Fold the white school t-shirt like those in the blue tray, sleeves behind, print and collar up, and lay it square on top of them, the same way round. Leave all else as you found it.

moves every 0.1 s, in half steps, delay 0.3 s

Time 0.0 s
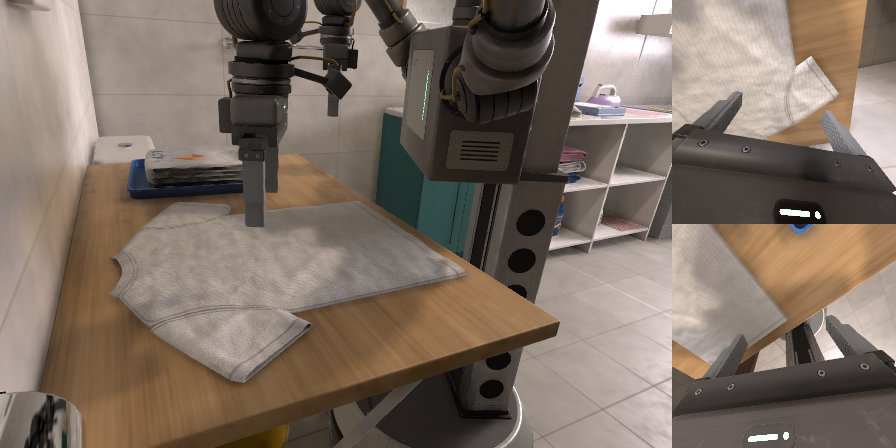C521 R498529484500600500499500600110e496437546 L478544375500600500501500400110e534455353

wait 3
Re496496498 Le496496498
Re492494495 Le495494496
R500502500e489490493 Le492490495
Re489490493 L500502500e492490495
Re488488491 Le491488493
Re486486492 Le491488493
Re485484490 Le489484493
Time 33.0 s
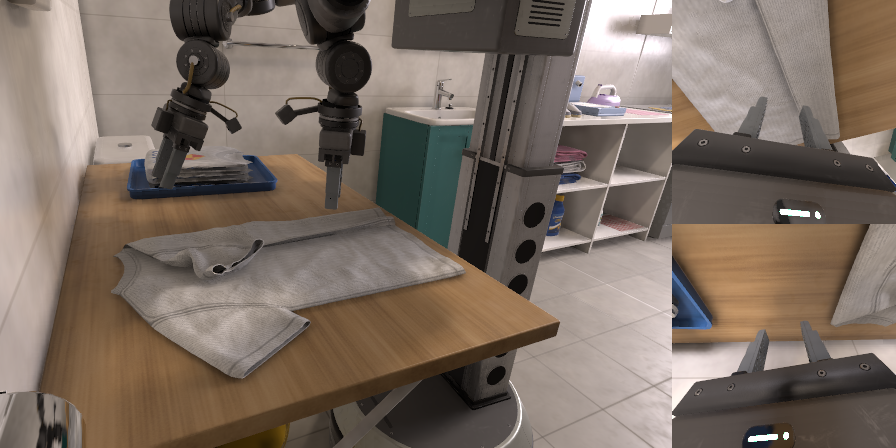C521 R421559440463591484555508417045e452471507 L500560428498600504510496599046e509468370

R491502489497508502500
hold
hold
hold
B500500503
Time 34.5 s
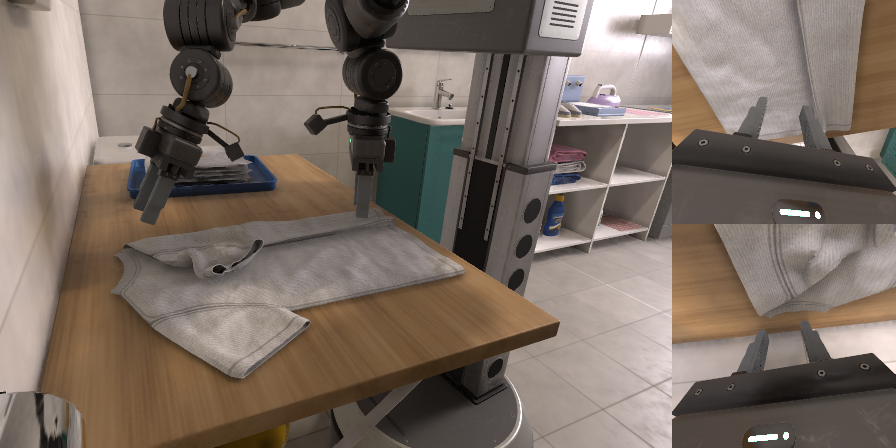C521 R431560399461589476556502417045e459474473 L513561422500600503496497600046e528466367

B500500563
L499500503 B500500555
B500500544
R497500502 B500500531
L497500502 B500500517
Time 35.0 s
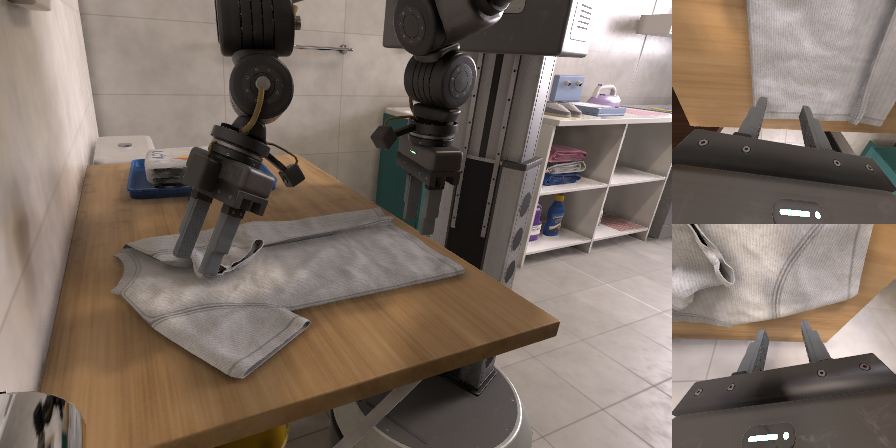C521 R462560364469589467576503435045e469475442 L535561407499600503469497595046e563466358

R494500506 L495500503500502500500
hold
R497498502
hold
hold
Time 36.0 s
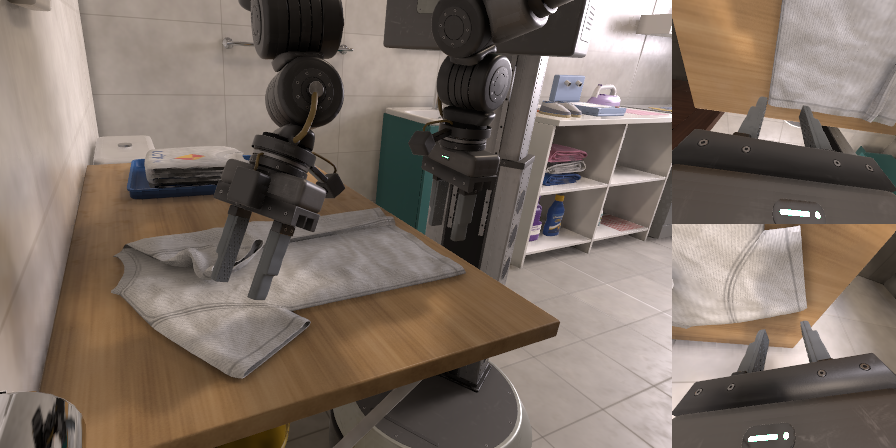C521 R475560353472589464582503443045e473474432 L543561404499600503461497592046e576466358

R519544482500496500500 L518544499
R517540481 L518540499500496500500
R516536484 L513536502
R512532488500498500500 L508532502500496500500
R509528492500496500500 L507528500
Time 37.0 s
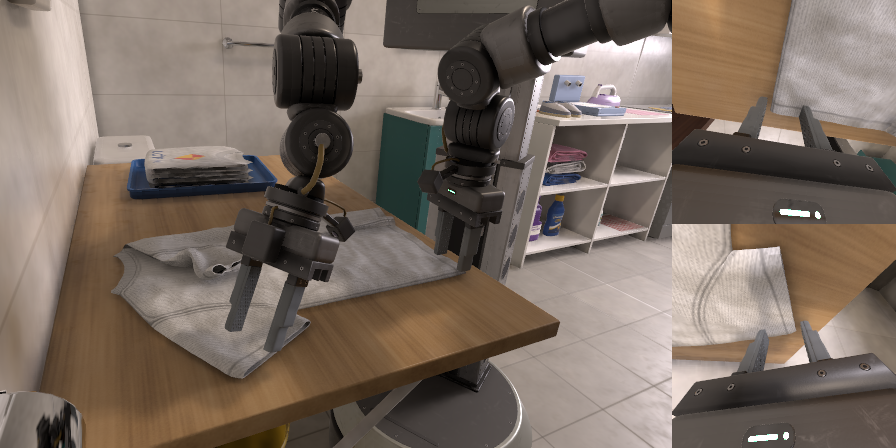C521 R479573348474589463584503446045e490484429 L547574404499600503458497591046e580477358

R500512500 L500510500
R500508500 L500508500
hold
R500504500
R500504500
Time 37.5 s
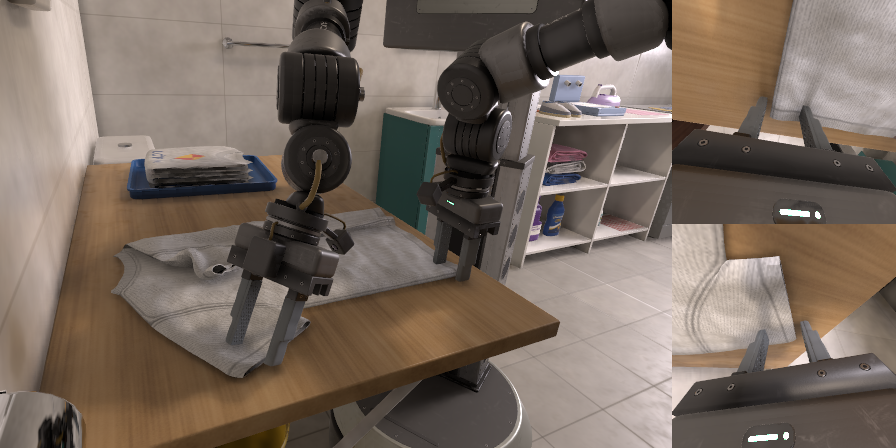C521 R479577348474589463584502446045e494487429 L547578404499600503458497591046e581480359

hold
hold
R498504501499498498496 L499502503500500500495
R497504502499498498491 L498504504500500500491
R493504504 L497504507
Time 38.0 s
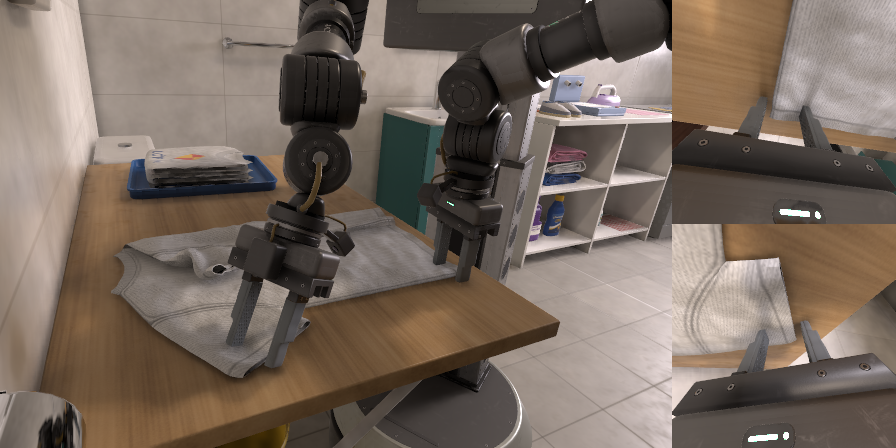C521 R479577348473589463584503446046e496487429 L547578404499600503458497591046e581480359

R496504505499500498495 L498504504500498500495
R495504503 L498504504
R495506503502500499496 L498504504500500500496
R493506504 L497504507
R495506503500500500496 L496504505499500498495
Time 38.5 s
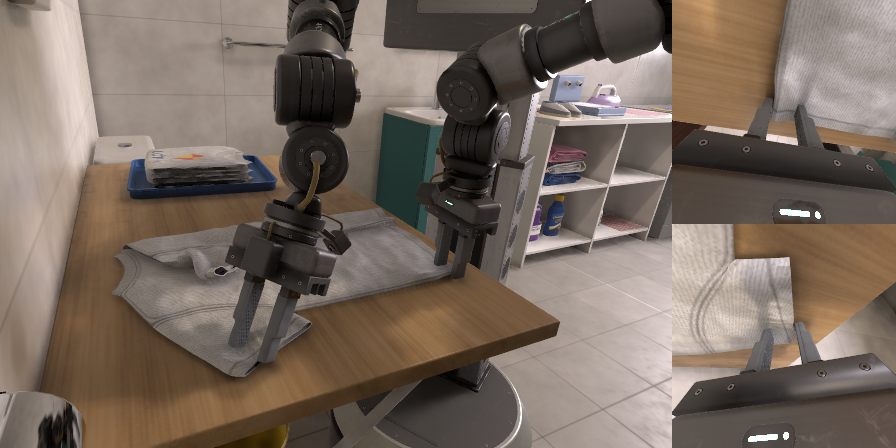C521 R478577349474589462585502447031e492487430 L547578405498600504457496590032e581480360

R493504504 L497504507
R493506504499500498495 L496504505499500498496
R491506505 L498504504
R493506504502502499496 L498504504500500500495
R493506504 L498504504
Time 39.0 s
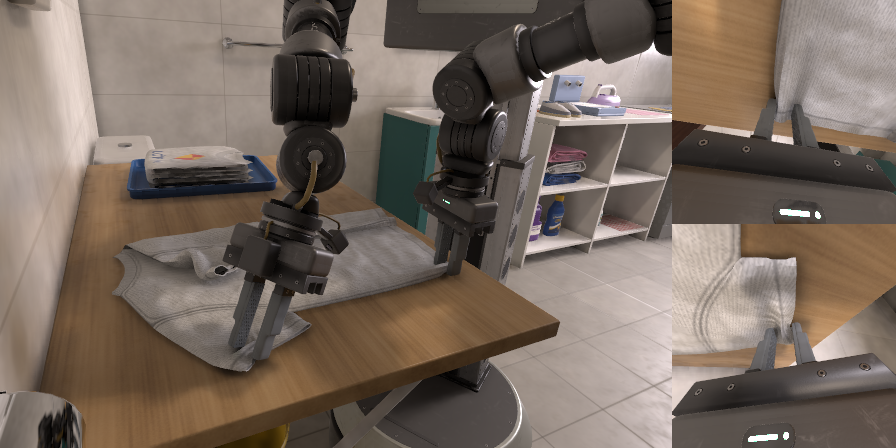C521 R477577349474589462585502447019e490486430 L546578406499600504457496590019e579481360

R496506505502500499493 L499504505500500500493
R492506507500500500493 L495504508500500500493
R492506507500500500495 L495504508
R492506507 L495504508
R493506504502500499500
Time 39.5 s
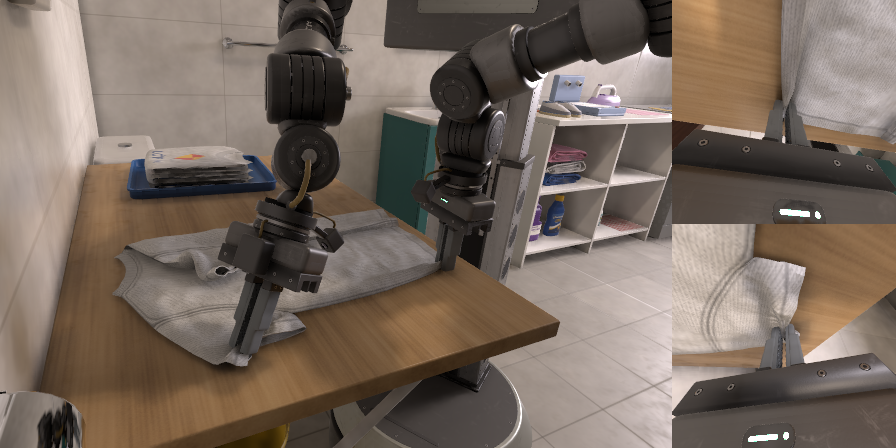C521 R476577350474589462585502447006e488486431 L546578408498600503457496590005e578481361

hold
hold
L500504500
hold
hold
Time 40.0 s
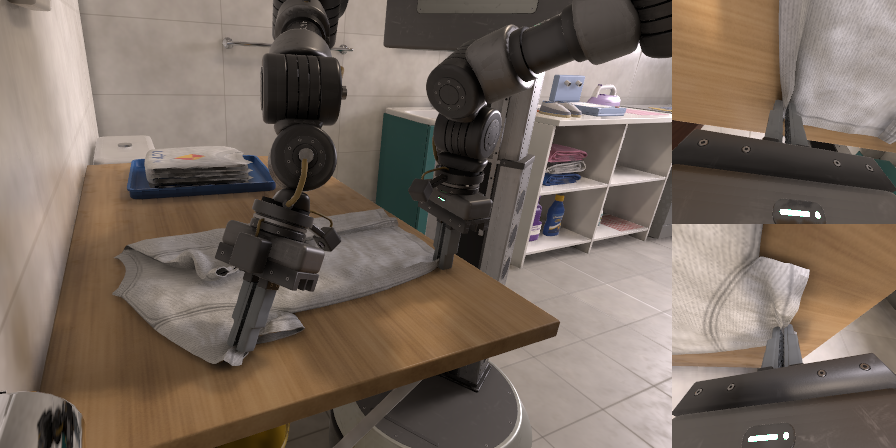C521 R475577350474589462585502447003e486486431 L545578409499600503457496590005e577481362

R498496504500504500500 L500500500
R498488504499508498500 L500496500
R498482504499510498500 L498492501
R499478505498512497500 L499488503
R498476508499512498500 L500488504498500501500
R496476509499512498500 L499488503
R495476512498514497500 L498490504
R491476517496514498500 L498488504
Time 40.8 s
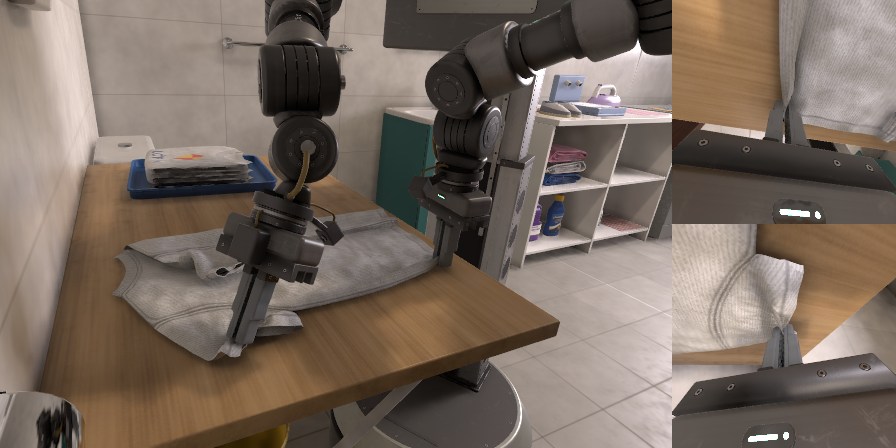C521 R475574351473589463581501442003e483484431 L545577409499600503457496590005e577480361

R489476521496514498500 L499488505499500498500
R490476522498516497500 L497488507
R490476527498516497500 L496488509
R486476531498516497500 L496488509
R484478535498516497500 L496490509
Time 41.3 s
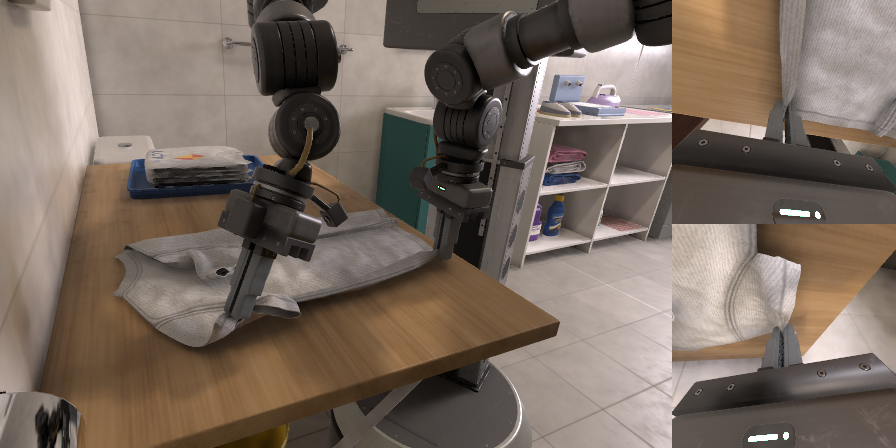C521 R473568355470589464574498433003e475481433 L545574410499600503457497590005e575479362

R480478537498518497500 L496490509
R481480542497518495500 L495490512
R480482545499518494500 L494490513
R479486547499518494500 L494492513
R479488550498520497500 L494494513499500498500
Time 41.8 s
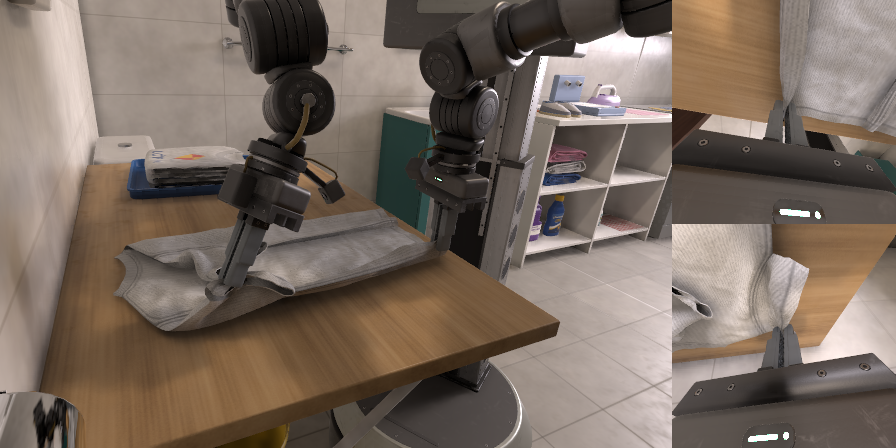C521 R470562362468589467564494423003e466479438 L544571412499600502457498590005e573477363

R477490551497518495500 L494496513
R475492552499518494500 L494496513
R473496553499518494500e463498531 L495498515
R476500554499520494500e465492528 L495500515e482496513
R478502553499518494500e467486527 L495500515498500501500
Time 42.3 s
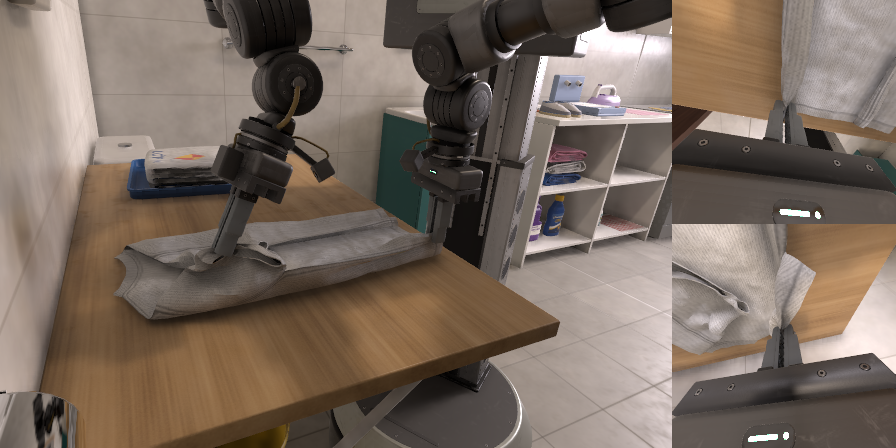C521 R465559374467589469551490415003e456479445 L542569415500600502457498590005e569476365

R477504551499518494500e467482527 L492500514
R479506550499518494500e469482526 L494502513
R478508548499518494500e471488526 L494504513
R480512545499518494500 L495506512
R482514541499518494500 L494506510
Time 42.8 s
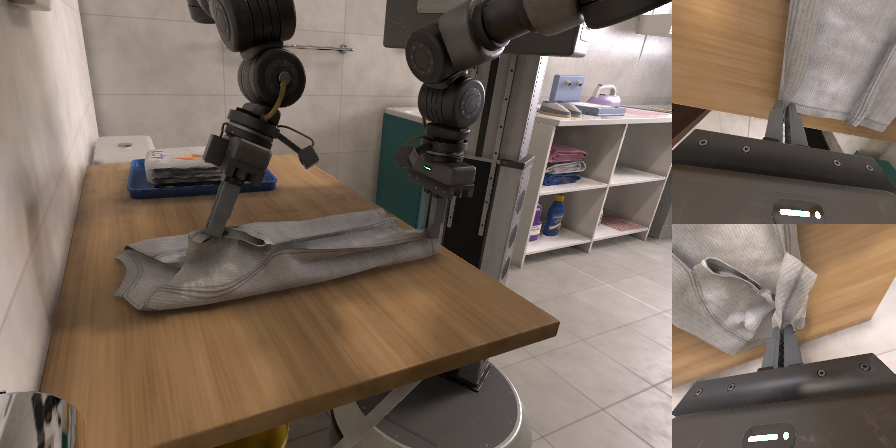C521 R459558387467591473537486408003e447477452 L541569418499600501457499590005e565476368

R485516537499516494500 L496508509499500498500
R484516533497516495500 L496508509
R487518529497516495500 L496508509
R488518526499516494500 L497508507
R492516521499514494500 L499508505
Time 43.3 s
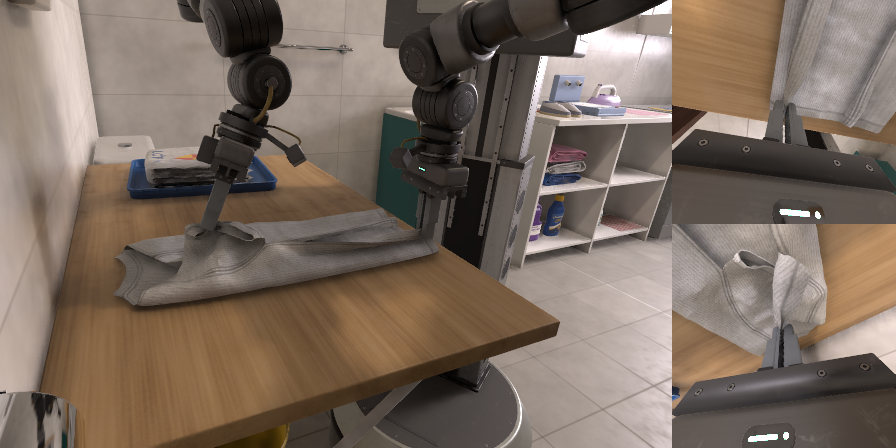C521 R454561398468592476522483404003e441477459 L539571421499600501457499590005e562477370

R492518518499514494500 L500508504
R495518515497514495500 L499508503
R495518512497514495500 L498508504
R496516509499512494500 L499508503
R497516507499510494500 L499508503
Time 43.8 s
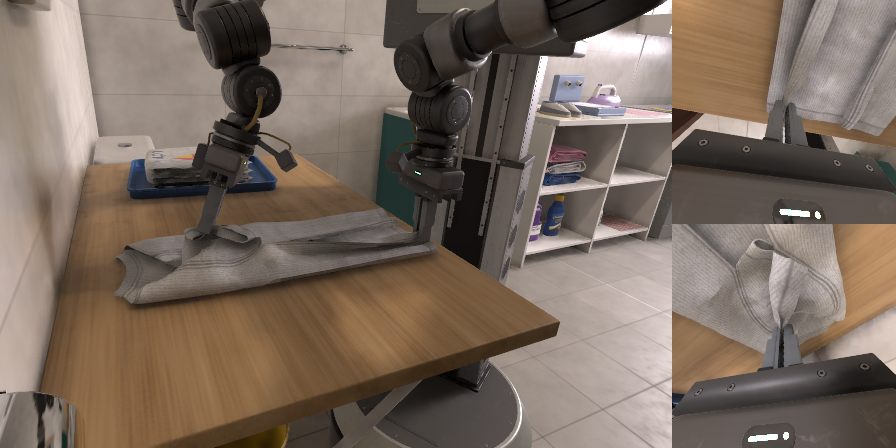C521 R451566404470593478508480402003e438480465 L539573423500600501457499590005e561479372

R498516504499510494500 L500508500
R499514503498510497500 L500506500
hold
hold
L500500500
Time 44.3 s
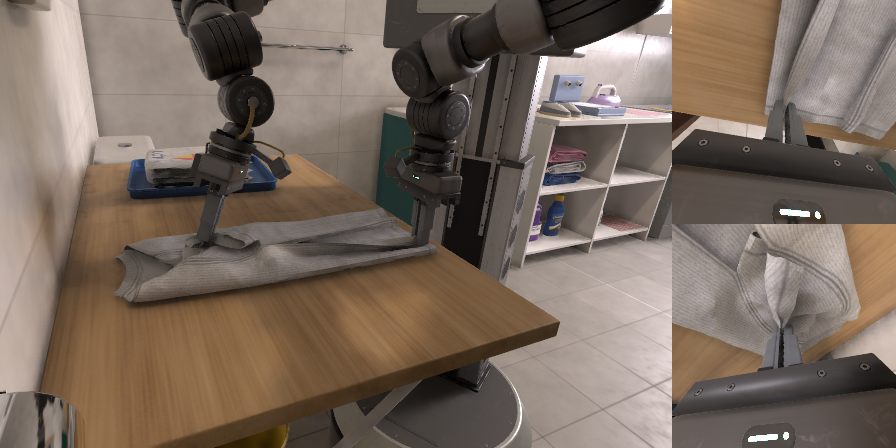C521 R450570406472594480498478402003e437483467 L538575423500600501457499590005e561481372

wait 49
R499502505503500501500
R498502513505500501500
R498502515505500501500
R498500515505500501512 L501500502497500499510
R498500515507500503500e503490489 L499500505
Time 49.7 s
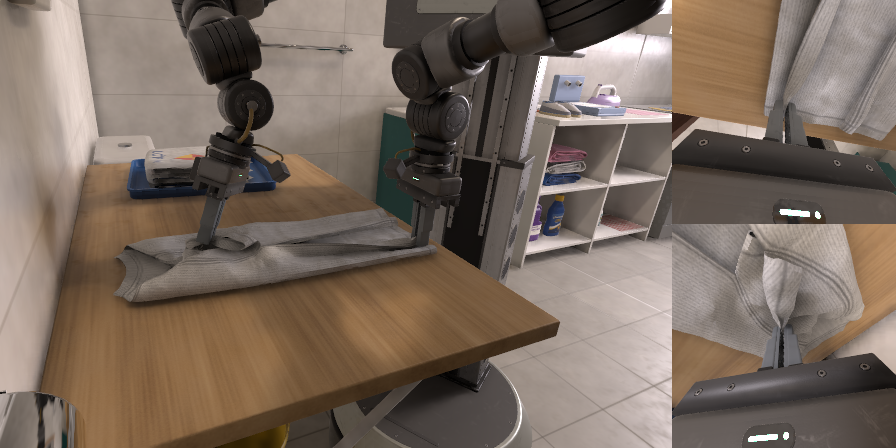C521 R450571406472594480495478403003e438484468 L538575423500600501457499590005e561481373

R501498513508500505522e507484480 L496500509500500500517
R503498512510500506500e509484476 L494500510
R503498512510500506510e510486478 L494500510500500500510
R503500512509500504500e510486478 L495500512
R498498513509500504504e509488480 L495500512500500500505
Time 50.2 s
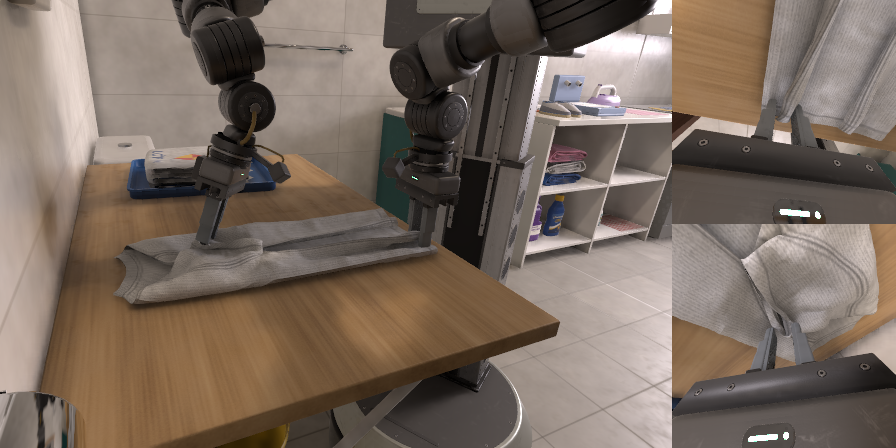C521 R449571410470594485496483402025e438482466 L538575424500600500457500590024e560481374

R499500514509502504500e510486478 L494500513
R501500513509500504500e511488479 L493500511
R500500516508500505500e507486484 L494500513
R501500521e502488492 L494498517
R502500522504500502500e498488497 L492498521
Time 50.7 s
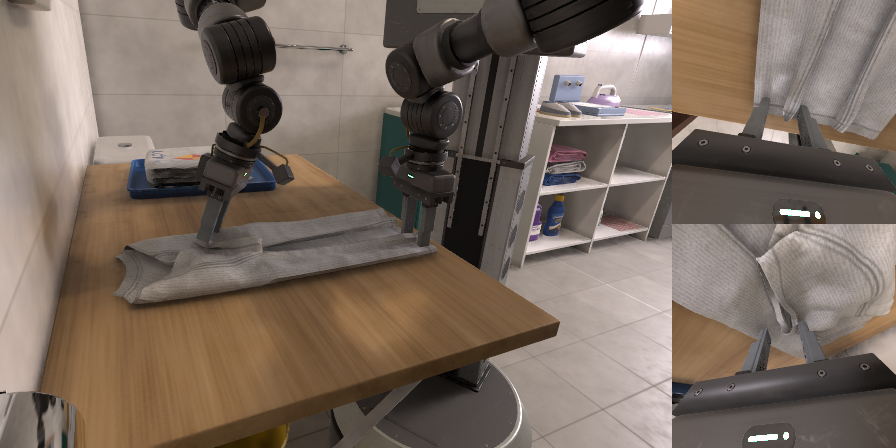C521 R450571413467594493496491400039e440479461 L536575427500600500457500590040e558482376

R500500523e496488500 L490498522
R500500523505500501500e500488496 L490500522
R500502523e498486497 L490500522
R502500522505500501500e500488496 L492500521
R500500523e499490498 L491500520
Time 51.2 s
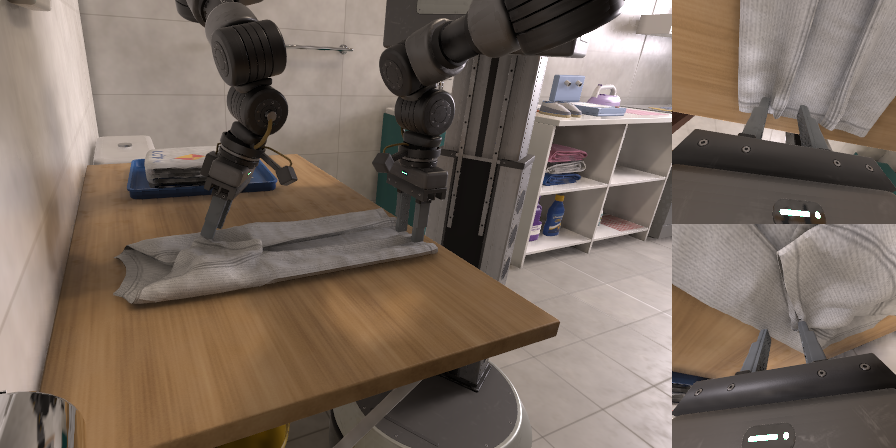C521 R450571418464593497496495400039e441476459 L534575431500600500457500590040e555482379

R500500523504500502500e500488496 L490500522
R500500523503500501503e500486496 L491498520
R501490518502502499500e496480498 L494488513500494500500e487488510
R502480515501506497500e492474502 L498480504500488500503e488476503
R504474514500508496500e490470503 L502476499500486500500e491474496
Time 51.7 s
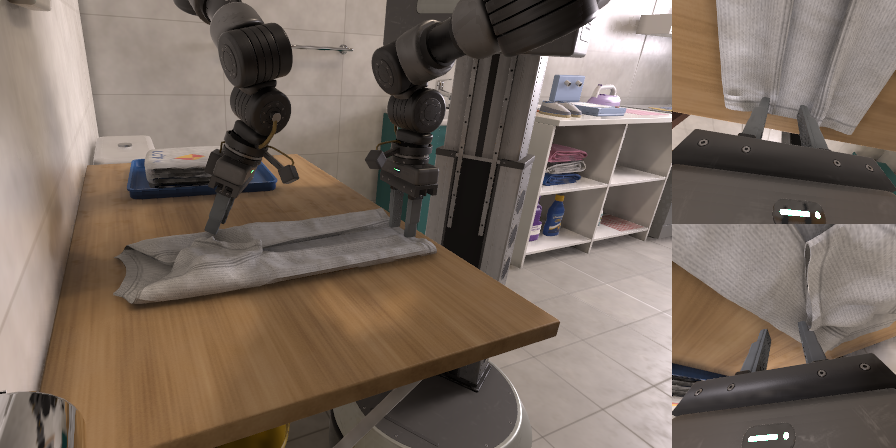C521 R450571424463593500496499400039e440473458 L532575436500600500457500590040e551483384

R504474514501508495500e489468504 L502476499500486500505
R505476516501506495500e490468503 L501476497500484500500
R505478516500506496503e491472505 L501478497500484500500e493474497
R506482515500508496500e489478509 L501480497500484500500
R507484516499508494500 L501480497500484500500
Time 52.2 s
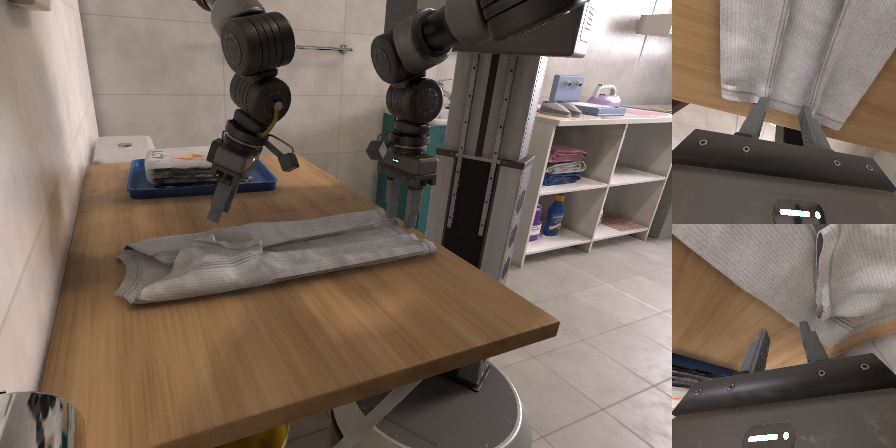C521 R450567428465594502492499400042e438467458 L531571438500600500450500586045e548479385

R511488519499512491500 L503484498502478499500e498476492
R516488519496518489500e486484515 L505484492505470497503e500468488
R524490521496522489500 L505484488507464496500e509476480
R534490522496524489503 L507484484507464496500e518486475
R542492524495524487500 L508486482505464497500
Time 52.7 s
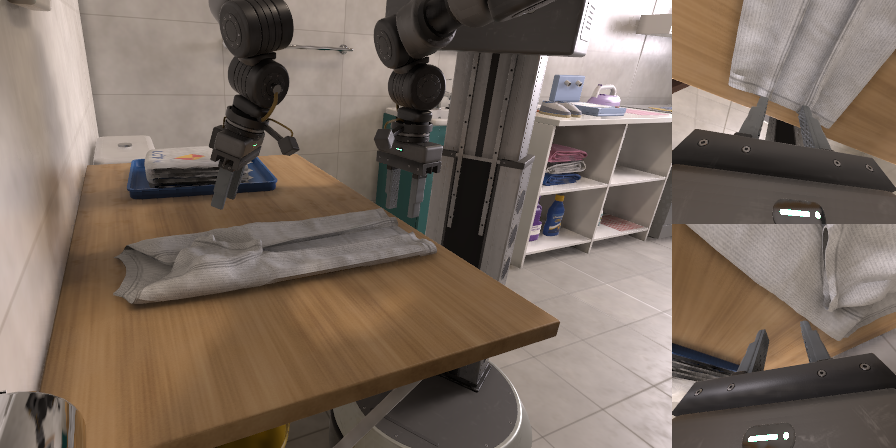C521 R452563432470595504485499401045e436462461 L532566437500600500437500578045e548473384

R547492524495524487500 L508486479505464497500
R550492526495522487500 L507486477507464496500
R555494526495522487500 L507488477507464496500
R556494525495524487500 L509490476507464496500
R558494524496524489500 L509492476505464497503
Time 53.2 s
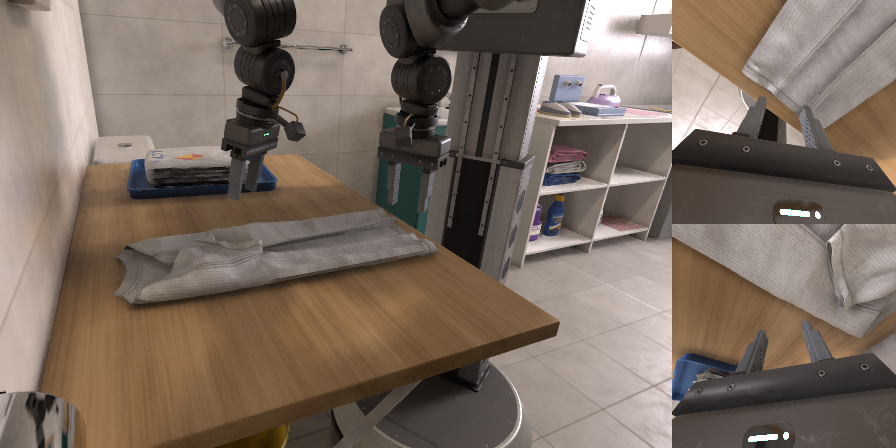C521 R460561437481598504466497406048e433460465 L533562433502600506416499555048e552469378

R557494522497522488500 L507494480505464497500
R556496520496522486500 L504496484505464497500
R552498518495522487500 L505498488506466499500
R550498517495522487500 L503500489506468499500
R548500514494520490500e504506495 L504502491507470500500
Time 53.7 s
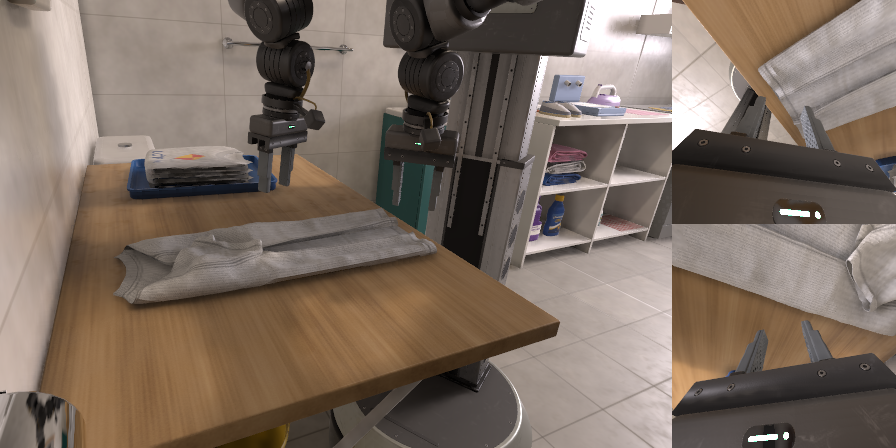C521 R474559443492600503448498415048e432462466 L535560428502599512404499527051e560469370

R542500512493516492500e508508493 L502502492507472500500
R542500512494514494500 L504502491505472501500
R542500512494514494500 L501502490505470501500
R539500511492514495500 L502502492505470501500
R539500511492514495500 L500502493505470501500
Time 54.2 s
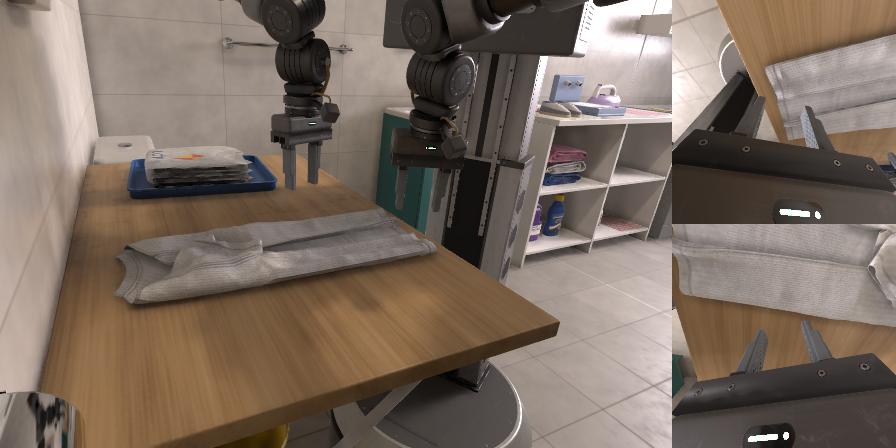C521 R486559447501600498434499425048e433465466 L536560425499598518400499499051e567472365

R539500511494514494500 L501502495507472500500
R540500509494514494500 L501502495507470500500
R540500509494514494500 L500502496505470501500
R540502509492514495500 L499500498505472501500e518504492
R538502510492514495500 L498500501503482501500
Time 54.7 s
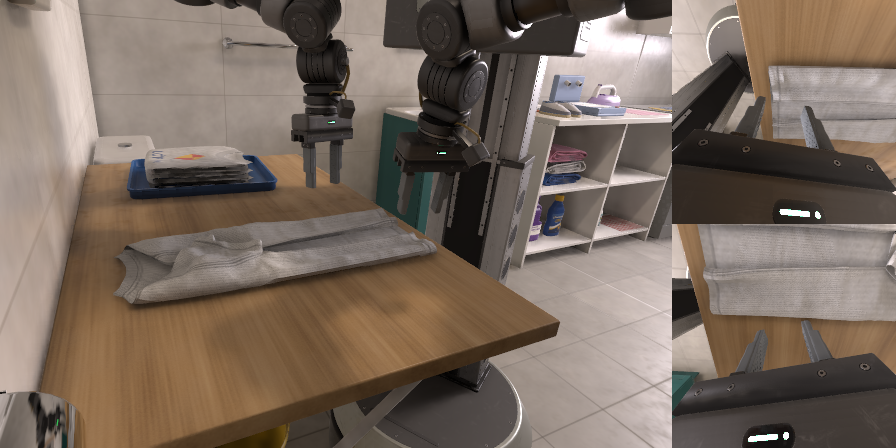C521 R496559450505600492425499434048e436469463 L536560423494597521403499474051e574475361

R537502508492514495500
R536502506494514494500
R538504505494514494500e534506463
R538504505494514494500e541496455
R537502504492514495500e544498453
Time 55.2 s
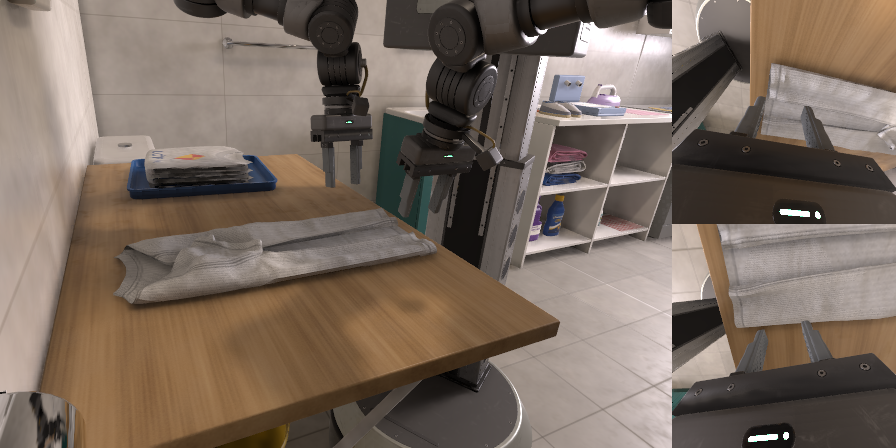C521 R505559452508599485417498444048e441474457 L536561422489597523410500457051e578476359

R537504504494514494500e546508461 L502500499
R534504503494512494500
R522504501
hold
hold
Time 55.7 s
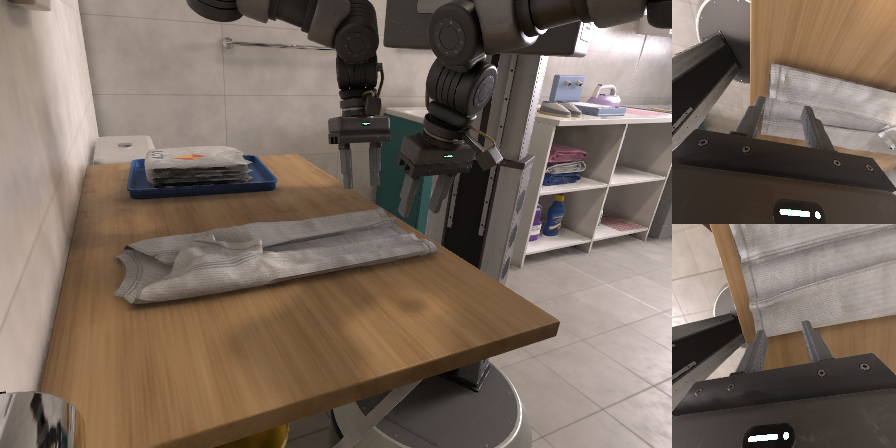C521 R514560453510597479411499454048e451475447 L536561422489597523410500457051e578476359

R500500500500500500500
hold
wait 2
L502500499 B500500498
B500500496
R501500497 L503500498500498500500 B500500493
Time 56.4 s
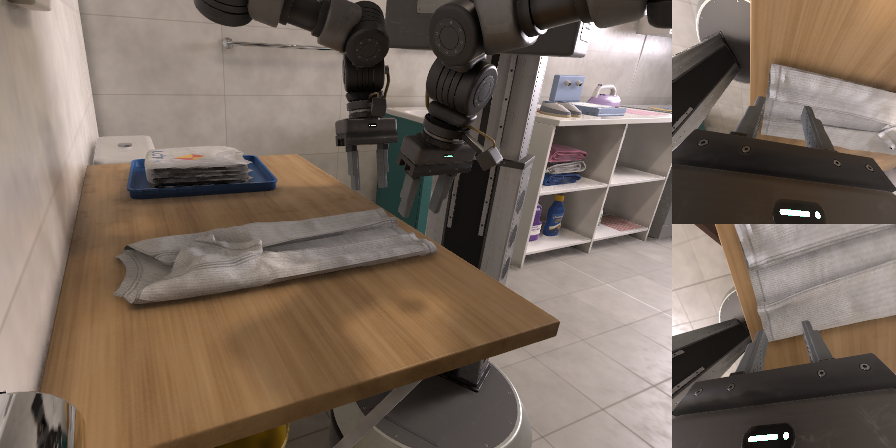C521 R517561453511597477410500457048e454476445 L536561422489597523410500457051e578476359

R502500496500498500500 L504500500 B500500491
R504500495 L506500499500498500500 B500500489
R506500494500496500500 L507500496500496500500 B500500488
R507500491500496500500 L510500494 B500500486
R507500489500494500500 L512500493502494499500 B500500484
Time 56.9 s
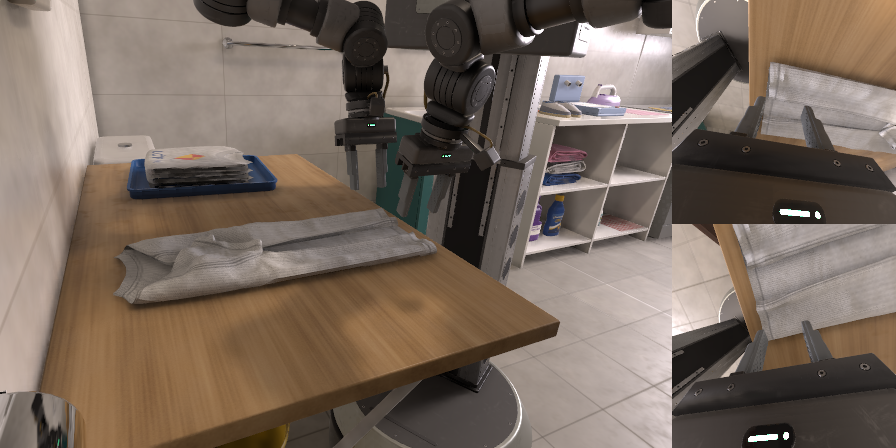C521 R517561453511597477409500458048e454476447 L535561423489597523409500458051e576476359

R507500489500494500500 L515500494502494499500 B500500483
R509500488500494500500 L515500491500494500500 B500500481
R510498485500494500500 L517500490500494500500 B500500480
R511498484500492500500 L519500489500492500500 B500500479
R510500482500492500500 L521500488500492500500 B500500478
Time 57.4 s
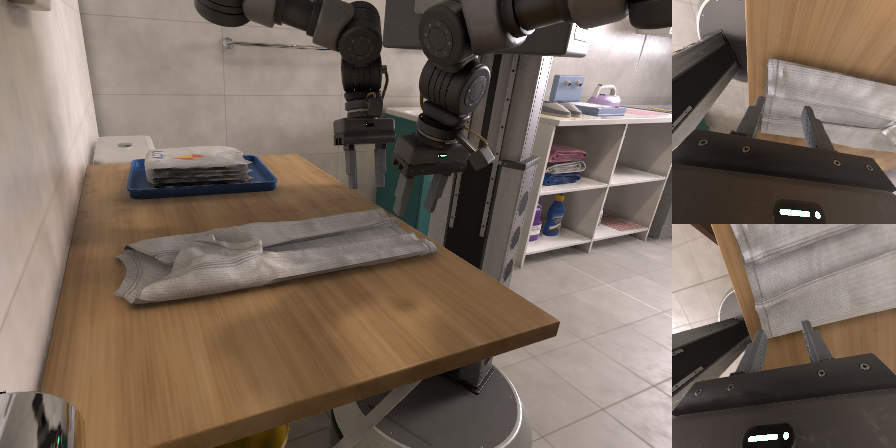C521 R516561454510597477408500460048e452476453 L534561424490597524409500460051e572476358

R512500481498492501500 L522498487500492500500 B500500477
R512500481498490501500 L522500487500490500500 B500500477
R512500481500490500500 L522500487500490500500 B500500477
R514500480500490500500 L524500486500490500500 B500500475
R514500480500490500500 L524500486500490500500 B500500475
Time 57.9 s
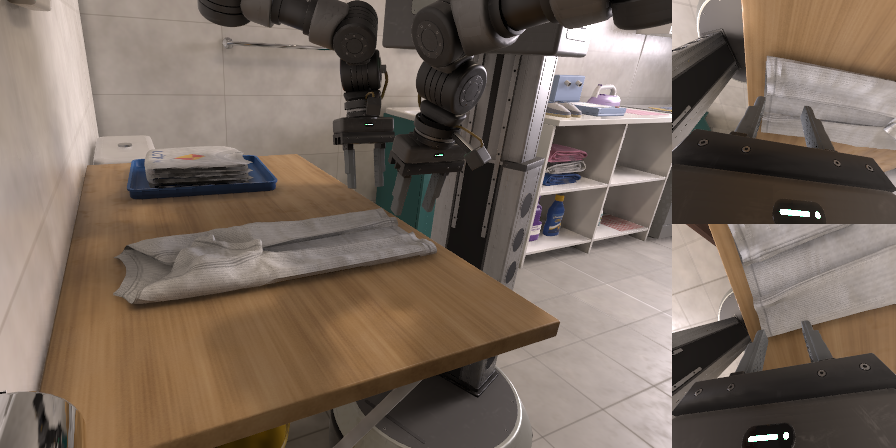C521 R516561455510597476408500461048e450476462 L533560424490597524408500461051e567477355

R514500480500490500500 L524500486500490500500 B500500476
R515500477499490498500 L526500485500490500500 B500500477
R515498477499490498500 L526500485500490500500 B500500477
R513500478500490500500 L526500485500490500500 B500500477
R511500479500490500500 L524500486500490500500 B500500478
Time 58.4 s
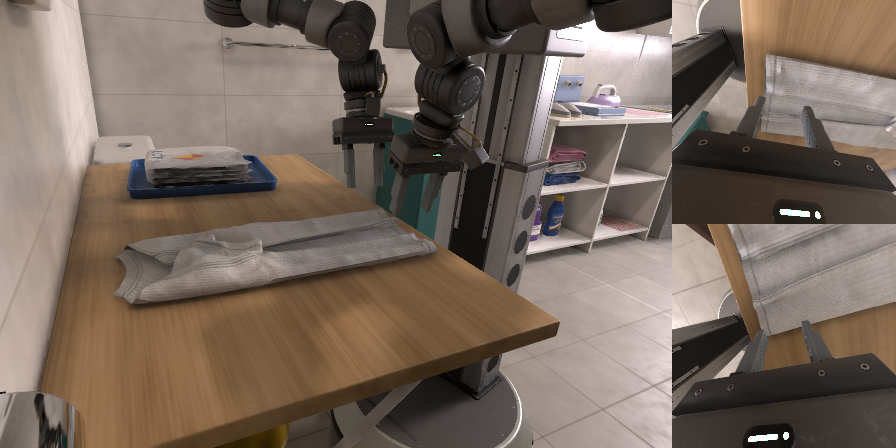C521 R515561456509597476408500462048e449476472 L533560424490596524408500462051e561477353

R514500480500490500500 L522500487500490500500 B500500480
R514498480500490500500 L522500487500490500500 B500500481
R513500483500490500500 L522500487500492500500 B500500482
R510500482500492500500 L521500488499492498500 B500500483
R511500484500494500500 L519500489499492498500 B500500485
